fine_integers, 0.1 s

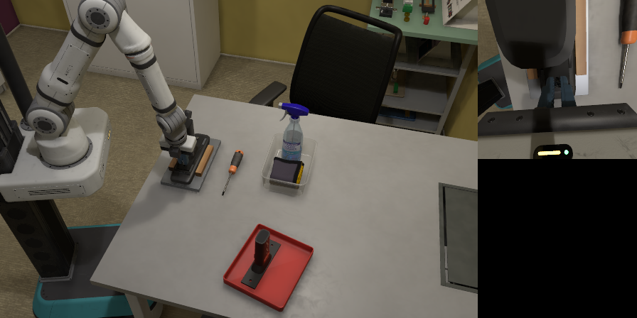R 425 3 87, 6 17 -98, 94 -34 0, 10. Base. Camera 551 -1079 1199, 4 69 -72, 100 -7 -1
42516,305,8729,-24824,-17352,-2263,969,0,0,0

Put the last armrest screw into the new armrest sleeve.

42479,511,7904,-24820,-17362,-2254,502,4,1,0
